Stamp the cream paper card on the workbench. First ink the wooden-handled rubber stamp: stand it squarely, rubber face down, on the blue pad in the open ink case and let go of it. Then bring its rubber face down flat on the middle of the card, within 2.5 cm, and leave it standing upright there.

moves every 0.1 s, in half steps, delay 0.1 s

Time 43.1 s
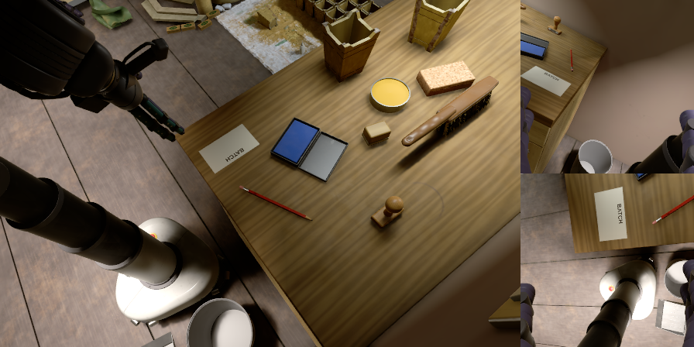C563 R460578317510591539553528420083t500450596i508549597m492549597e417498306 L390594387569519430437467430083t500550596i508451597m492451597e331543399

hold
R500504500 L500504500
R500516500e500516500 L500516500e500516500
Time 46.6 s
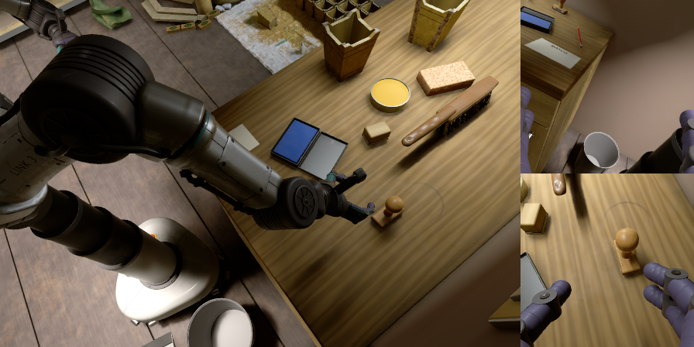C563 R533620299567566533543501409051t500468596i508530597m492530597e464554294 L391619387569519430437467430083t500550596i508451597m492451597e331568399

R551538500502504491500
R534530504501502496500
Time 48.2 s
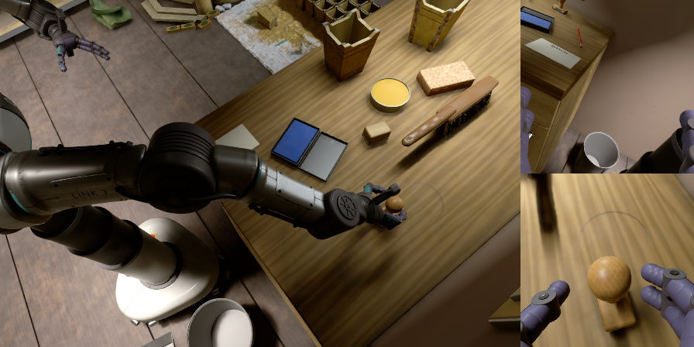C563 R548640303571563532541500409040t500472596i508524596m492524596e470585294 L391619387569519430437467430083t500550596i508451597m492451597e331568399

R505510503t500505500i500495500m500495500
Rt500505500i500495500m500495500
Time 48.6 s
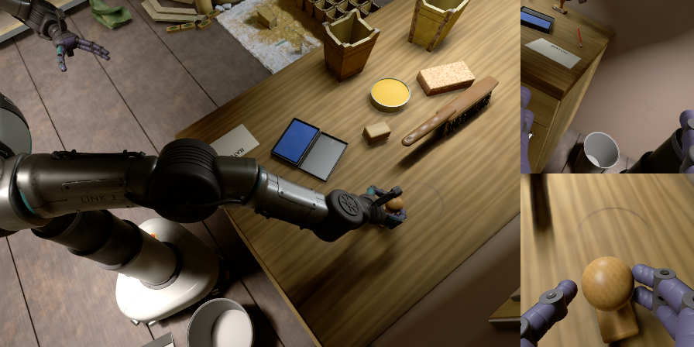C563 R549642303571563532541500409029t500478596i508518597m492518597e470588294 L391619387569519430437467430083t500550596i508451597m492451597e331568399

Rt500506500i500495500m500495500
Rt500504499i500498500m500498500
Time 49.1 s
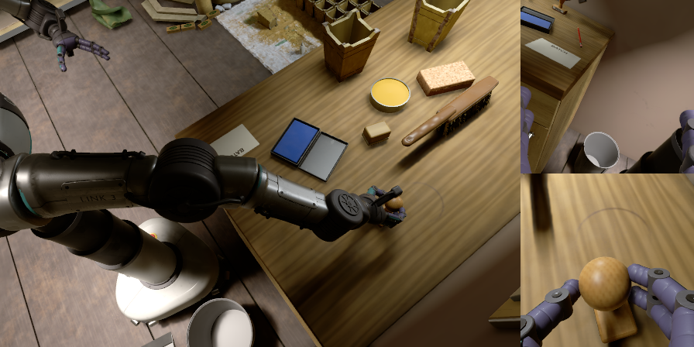C563 R549641303571563532541500409025t500480596i508516597m492516597e470586294 L391619387569519430437467430083t500550596i508451597m492451597e331568399

R480450519500496500500t500521492i500484494m500484494
R462446538502492500500t500520492e492406518
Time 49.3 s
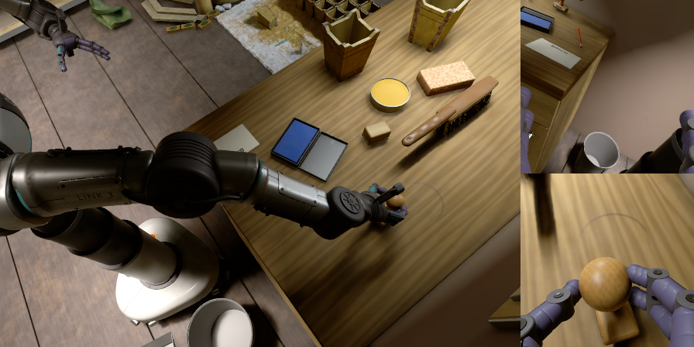C563 R548636304571563532542500409023t500481596i508516597m492515596e470578295 L391619387569519430437467430083t500550596i508451597m492451597e331568399

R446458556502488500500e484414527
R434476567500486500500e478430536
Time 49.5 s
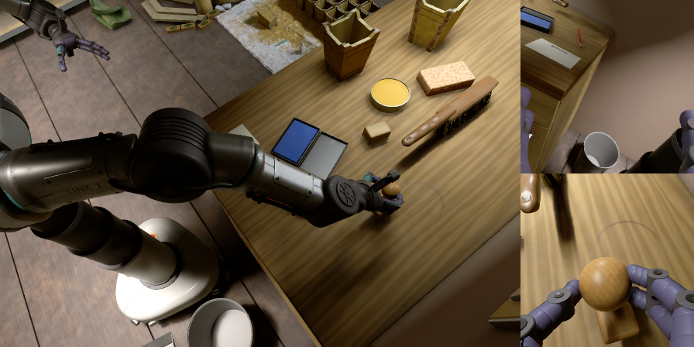C563 R543631309569563536545501411023t500481596i508516597m492515596e469568298 L391619387569519430437467430083t500550596i508451597m492451597e331568399

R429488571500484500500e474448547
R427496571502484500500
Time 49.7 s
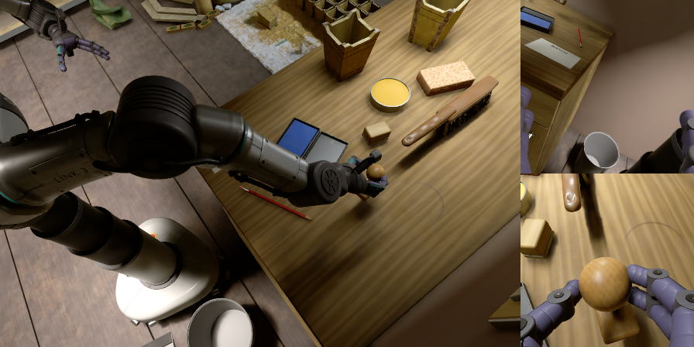C563 R536629317567563539550501413014t500486595i508512596m492512595e466562303 L391619387569519430437467430083t500550596i508451597m492451597e331568399

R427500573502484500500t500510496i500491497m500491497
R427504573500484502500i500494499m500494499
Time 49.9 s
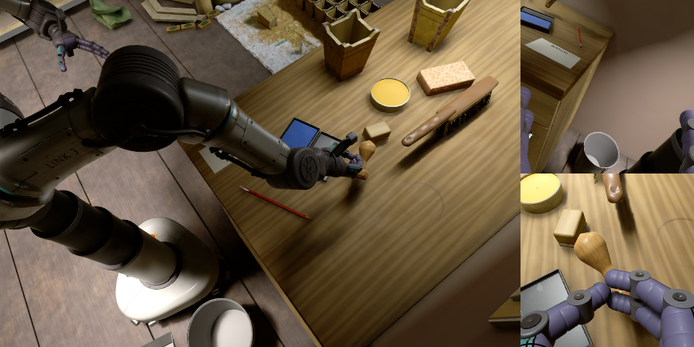C563 R527628325565562544555501417000t500498590i508503592m492503592e462559309 L391619387569519430437467430083t500550596i508451597m492451597e331568399

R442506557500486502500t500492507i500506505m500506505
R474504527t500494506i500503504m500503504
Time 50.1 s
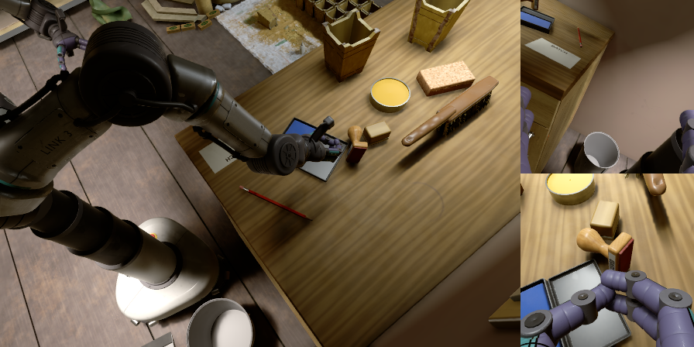C563 R520629333562562548560502420000t500499591i508502593m492502593e459557314 L390619387569519430437467430083t500550596i508451597m492451597e331568399

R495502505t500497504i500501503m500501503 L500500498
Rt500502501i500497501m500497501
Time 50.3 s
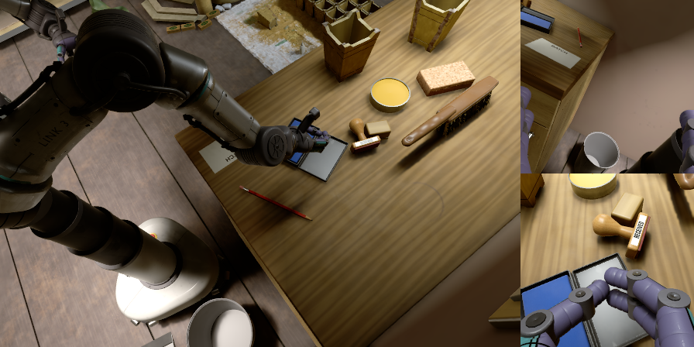C563 R518629335561562549561502421001t500493595i508505596m492505596e459557315 L390619387569519430437467430083t500550596i508451597m492451597e331568399

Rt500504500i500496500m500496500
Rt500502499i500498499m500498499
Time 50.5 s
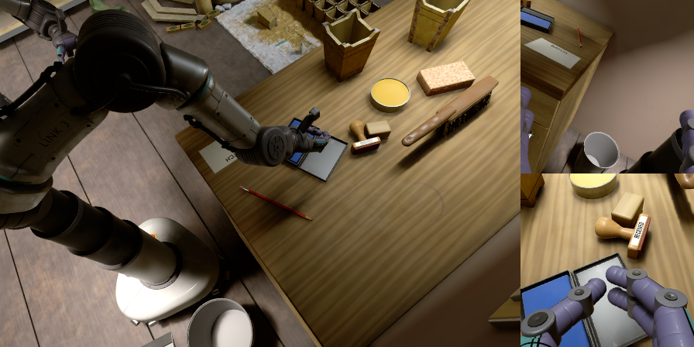C563 R518629335561562549561502421000t500495596i508504597m492504597e459557315 L390619387569519430437467430083t500550596i508451597m492451597e330568399

R509506502500504500500t500498500i500503500m500503500
R520514505500512498500t500488501i500513501m500513501
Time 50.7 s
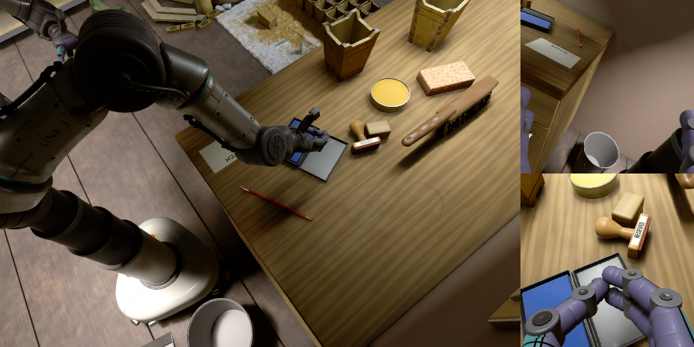C563 R518629335561562549561502421000t500496596i508503597m492503597e459558315 L390619387569519430437467430083t500550596i508451597m492451597e330568399

R529520509501518496500t500480501i500521501m500521501
R533526510501524496500t500480500i500520500m500520500
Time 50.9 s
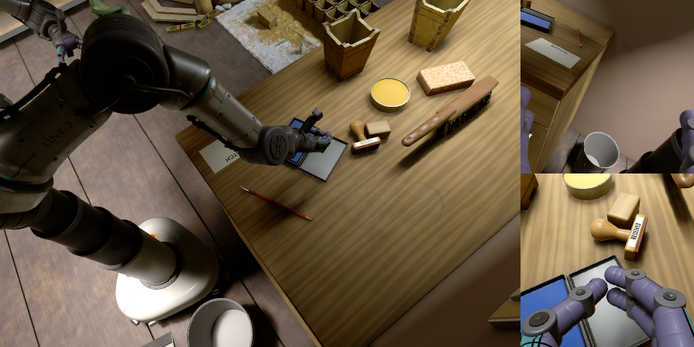C563 R521631336565562545556501417008t500489596i508509597m492509597e460562317 L390619387569519430437467430083t500550596i508451597m492451597e330568399

R535528510501530496500t500487499
R535530510501530496500
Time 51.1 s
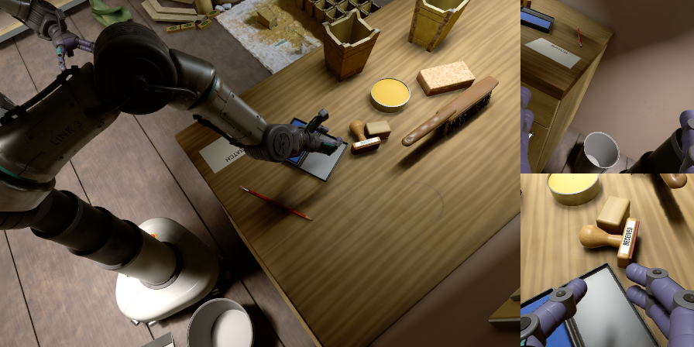C563 R525634337570560538548501412034t500477597i508522598m492522598e459567321 L390619387569519430437467430083t500550596i508451597m492451597e330568399

R534532506501530496500e483572541
R532532507499528496500e474584545
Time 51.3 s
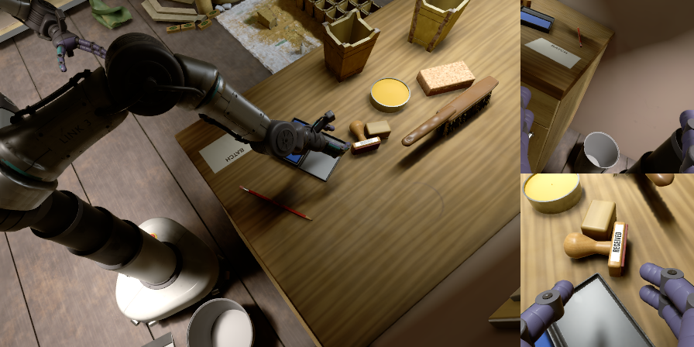C563 R529638338575559530537500407041t500473596i508525597m492525597e458575325 L390619387569519430437467430083t500550596i508451597m492451597e330568399

R524528513501518496500e479574526
R516522508501510498500e493548504
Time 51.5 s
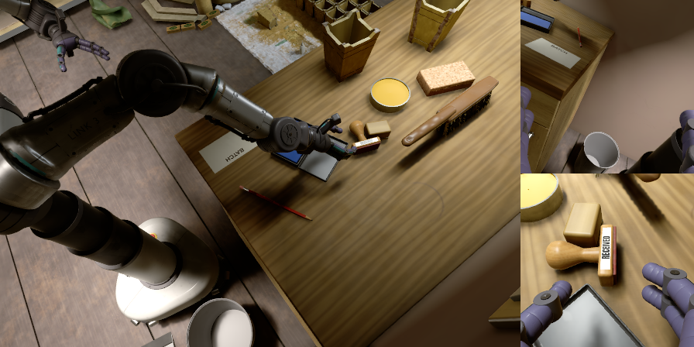C563 R533642339578558523528500404042t500473596i508526597m492526597e455583328 L390619387569519430437467430083t500550596i508451597m492451597e330568399

R511514502
R504506499500502500500
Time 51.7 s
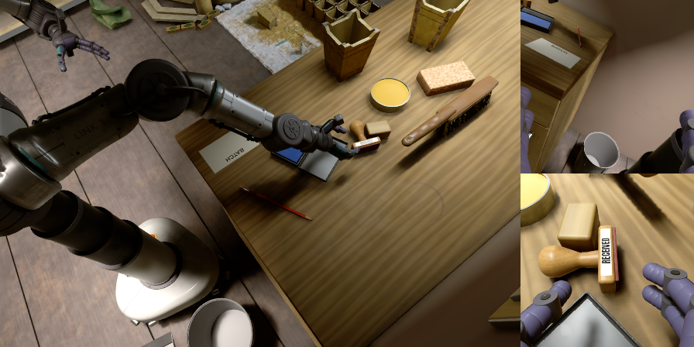C563 R534644340579557521526500403042t500473596i508526597m492526597e455587327 L390619387569519430437467430083t500550596i508451597m492451597e330568399

hold
hold
